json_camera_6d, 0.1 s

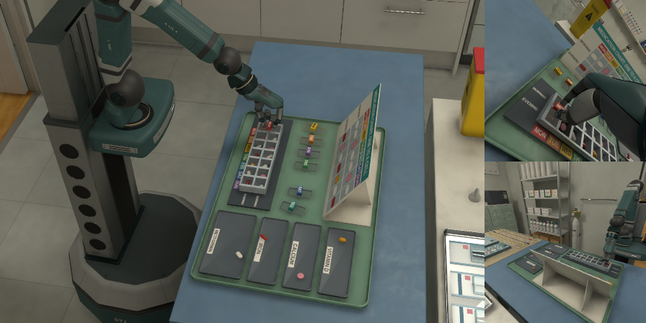R 78 -109 1846, 2 74 67, 97 14 -19, 2, tips 15 34 124, 16 59 125, 6 44 69. Base. Camera 1275, -3 -71 -70
{"arm": {"position": [0.078, -0.109, 1.846], "rotation": [0.236, -0.655, 0.718, 0.972, 0.142, -0.190], "gripper": 0.002, "thumb": [0.015, 0.034, 0.124], "index": [0.016, 0.059, 0.125], "middle": [0.006, 0.044, 0.069]}, "base": [0.000, 0.000, 0.000]}

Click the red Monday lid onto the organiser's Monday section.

{"arm": {"position": [0.079, -0.110, 1.846], "rotation": [0.237, -0.653, 0.719, 0.971, 0.141, -0.192], "gripper": 0.000, "thumb": [0.014, 0.036, 0.124], "index": [0.016, 0.058, 0.125], "middle": [0.006, 0.044, 0.069]}, "base": [0.000, 0.000, -0.001]}
